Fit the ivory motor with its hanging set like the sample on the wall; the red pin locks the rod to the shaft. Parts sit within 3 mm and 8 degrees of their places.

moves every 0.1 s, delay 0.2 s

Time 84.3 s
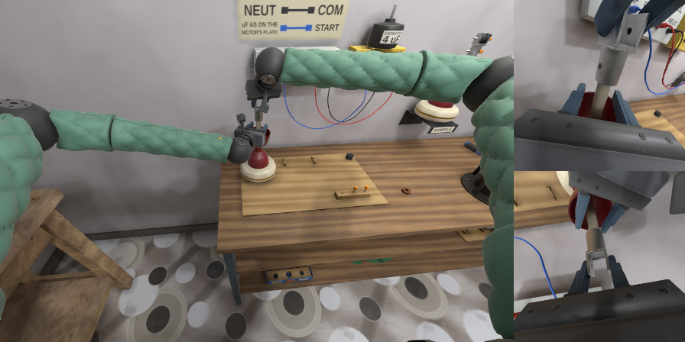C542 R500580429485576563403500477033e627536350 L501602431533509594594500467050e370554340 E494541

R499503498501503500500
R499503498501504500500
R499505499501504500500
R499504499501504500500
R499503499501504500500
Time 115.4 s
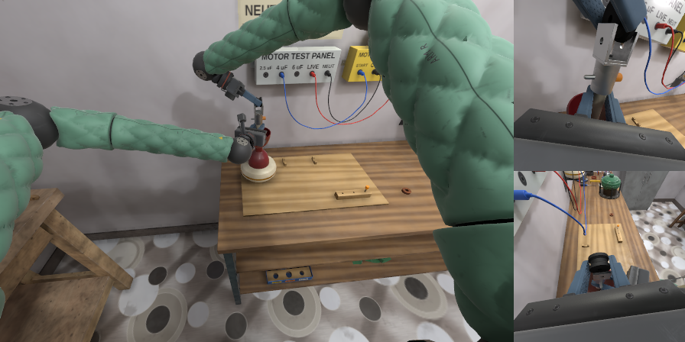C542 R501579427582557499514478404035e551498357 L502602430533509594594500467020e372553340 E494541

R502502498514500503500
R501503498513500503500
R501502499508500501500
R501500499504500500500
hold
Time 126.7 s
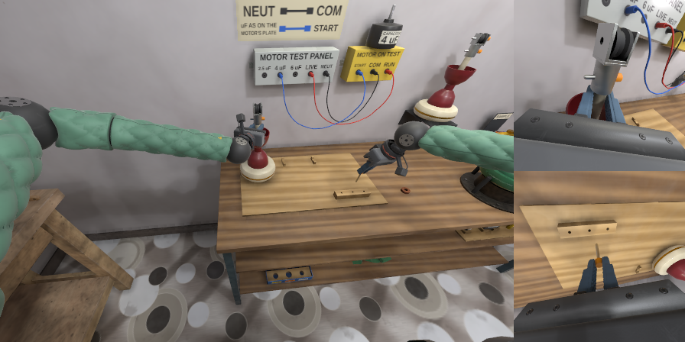C542 R597631393469592524408477469012e686552280 L500602431533509594594500467020e370554341 E494541

R461478502489508515500
R461478504489509514500
R462478506490509514500
R463477508490508514500e487494528
R465477509490508514500e486494528
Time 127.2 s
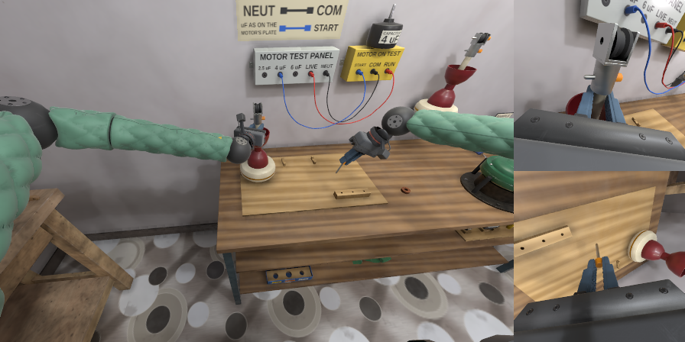C542 R577620395449585513414449491012e681549290 L500602431533509594594500467020e370553341 E494541

R465476512490508514500
R467478513490508514500
R468477515490508514500
R470477518490509514500
R470477520490509514500e484501527
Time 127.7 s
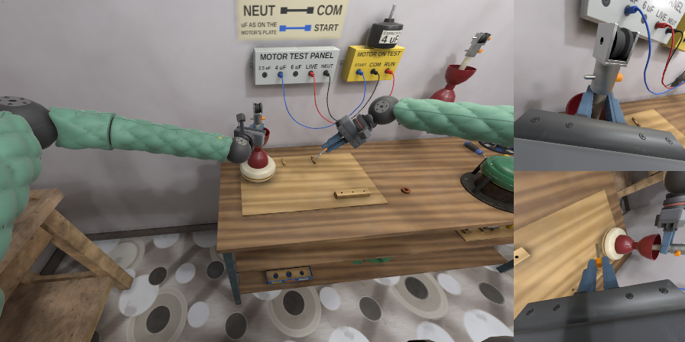C542 R558608401430571507431430515012e676547301 L501602431533509594594500467020e370553341 E494541

R470476522490509514500
R471476523490508514500
R472476525490508514500
R473476526490509514500e483521526
R473476527490509514500e483529526
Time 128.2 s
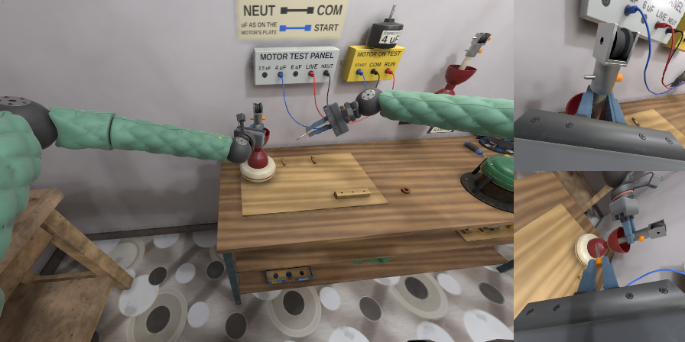C542 R543597413415552507454420539012e669548313 L501602431533509594594500467020e370553341 E494541

R475477526490509515500e481533524
R474477524491508514500e480535524
R475478522492508512500e480534522
R476484516493506509500e482531518
R480491507497503505500e484525515
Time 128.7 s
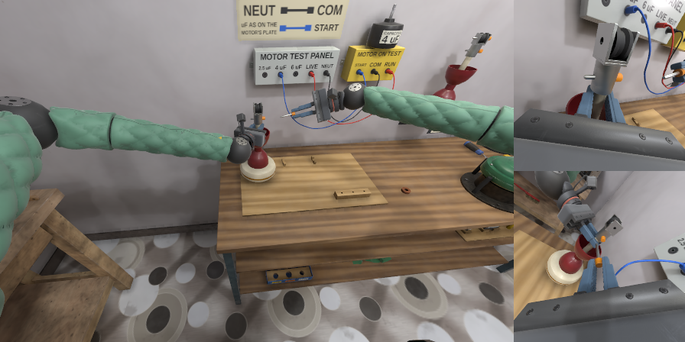C542 R530585428406532513482421559012e661563323 L501602431533509594594500467020e370553341 E494541

R485495500499501502500e488518511
R490497498e491514508
R495498498e492511507
hold
hold
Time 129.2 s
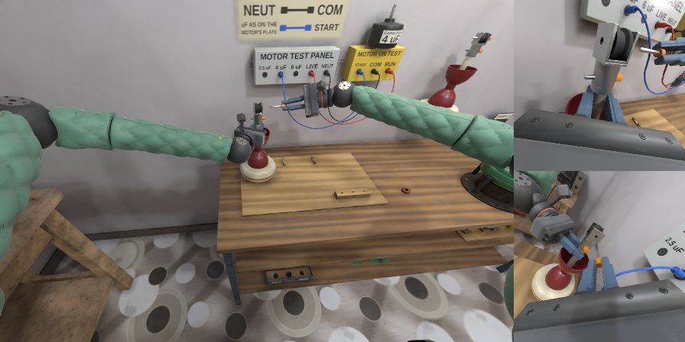C542 R522582431405526516490424564012e657570326 L501602431533509594594500467020e370553341 E494542

hold
R497498498500501501500
R494498498e493513505
R491499497500502501500e492515506
R489500497500502502500e492514506
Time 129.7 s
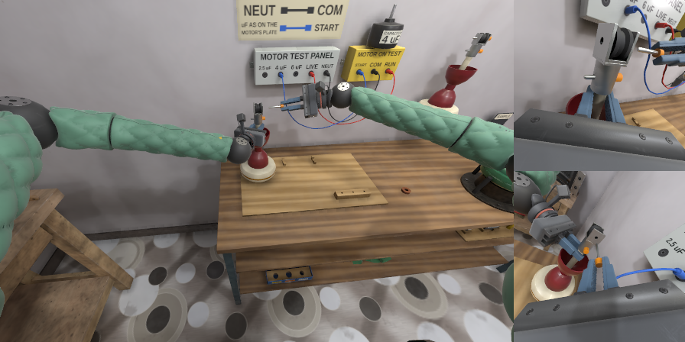C542 R521582431405525516491424564012e657572326 L501602431533509594594500467020e370553341 E494541

R488499496500502502500e492509507
R488499497e491507508
R488498497
R490498497
R492498498
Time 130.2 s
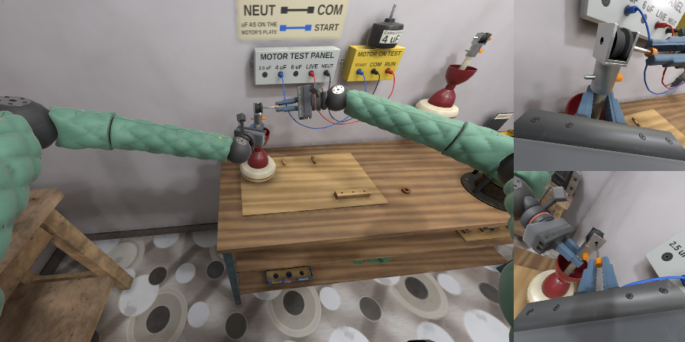C542 R515583430405523519494424564012e655575327 L501602431533509594594500467020e370553341 E494541

R495499498
hold
hold
hold
R499498499
hold
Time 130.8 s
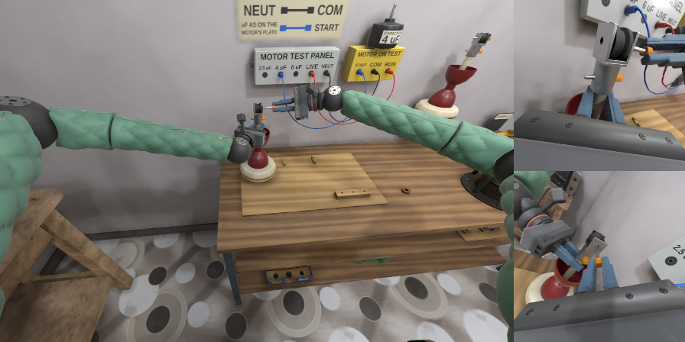C542 R513583429405523519494424564012e655575328 L501602431533509594594500467020e370553341 E494541

R497498499
R495498498
R492498497
R488498497
R485498497
R484498497
R486498497
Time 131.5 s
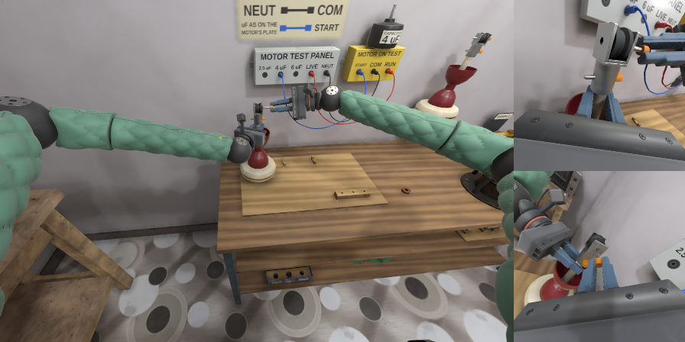C542 R510583429405523519494424564012e653574330 L501602431533509594594500467020e370553341 E494541

R488498497
R493498498
R496498498
hold
hold
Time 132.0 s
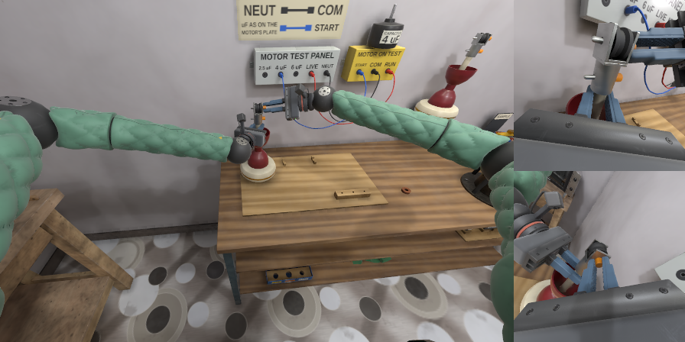C542 R505583428405523519494424564012e651574332 L501602431533509594594500467020e371553341 E494541

hold
R498498499501500500519
hold
hold
hold
hold
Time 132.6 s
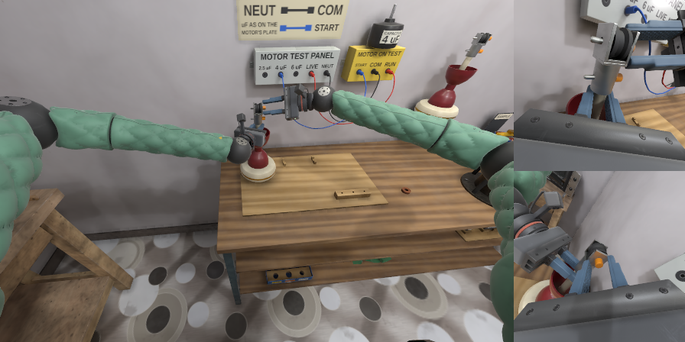C542 R504583428405523519494423564031e651575332 L501602431533509594594500467020e370553341 E494541

hold
R499498498
R500498498
R505498499
R513497499
R520496496e507501493 L500499499500500500530
R524497491
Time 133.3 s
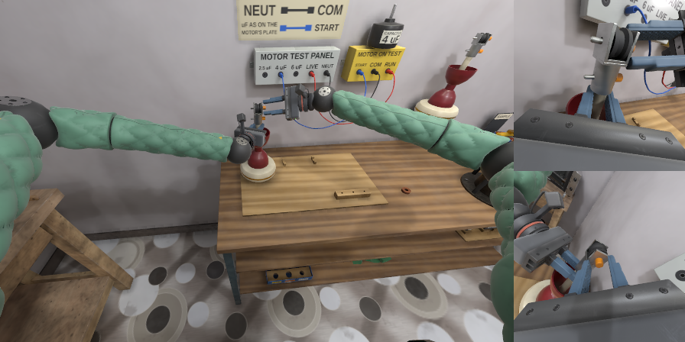C542 R506582428405523519494423564031e652575331 L501602431533509594594500467020e371553341 E494541

R527497484
R528498478
R524498477 L498497498
R517498481 L498497497
R509498488 L497498493
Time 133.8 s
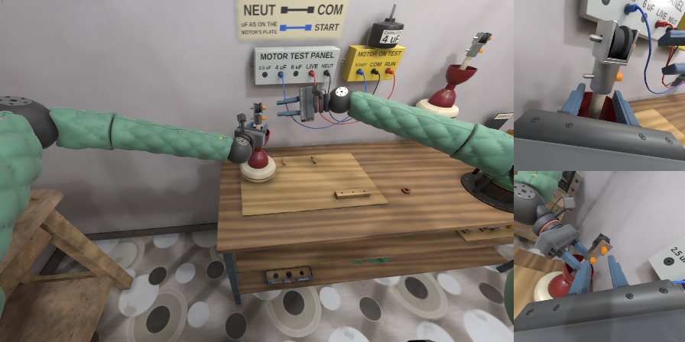C542 R520582421405523519494423564031e663574319 L501602431533509594594500467050e370553340 E494541

R504500494 L494498488
L492497481
L490496474
L489495467
L487495464
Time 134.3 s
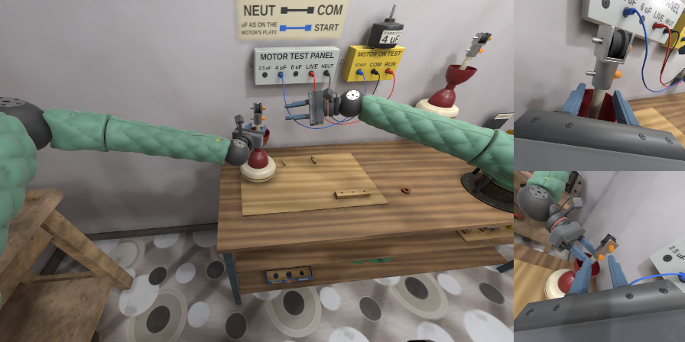C542 R524582417405523519494423564031e665574316 L499602426533509594594500467050e367553339 E494541

L487495462e485501490
L487496463e485500490
L489496468e489500492
L491497475e492501494
L494496484
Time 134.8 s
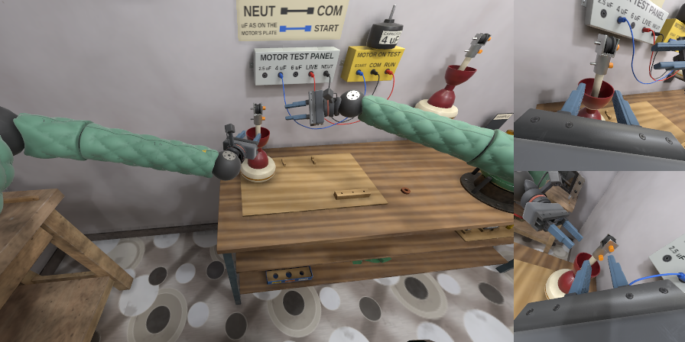C542 R524582417405523519494423564031e665574316 L493600408533509594594500467050e358553333 E494541

L496499491
hold
L499498498
hold
hold
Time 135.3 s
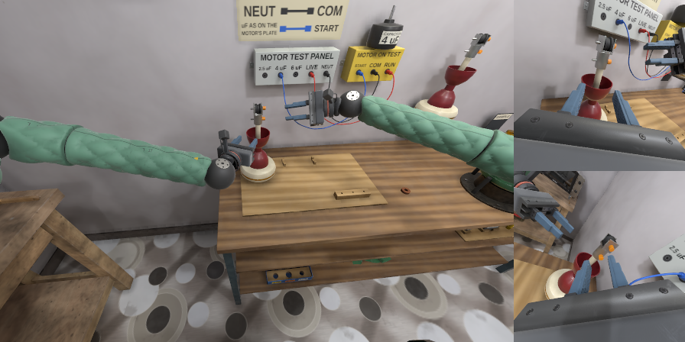C542 R524582417405523519494423564031e665574316 L490600400533509594594500467050e355553330 E494541

hold
hold
hold
hold
hold
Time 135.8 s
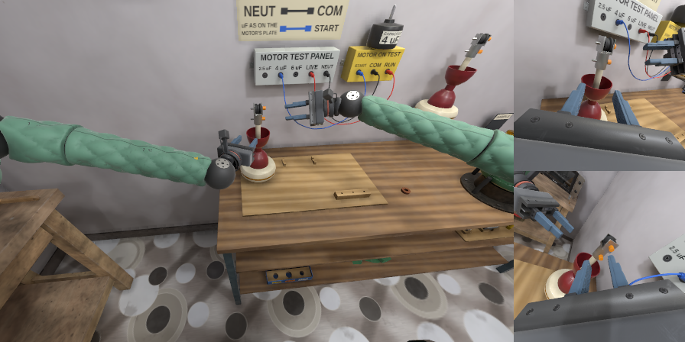C542 R524582417405523519494423564031e665574316 L490600400533509594594500467050e355553330 E494541

hold
hold
hold
hold
hold
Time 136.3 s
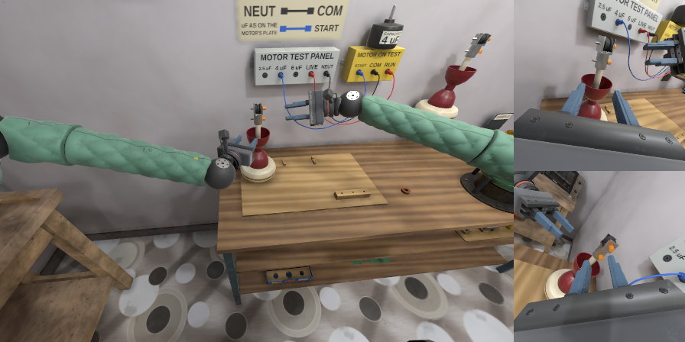C542 R524582417405523519494423564031e665574316 L490600400533509594594500467050e355553330 E494541

done
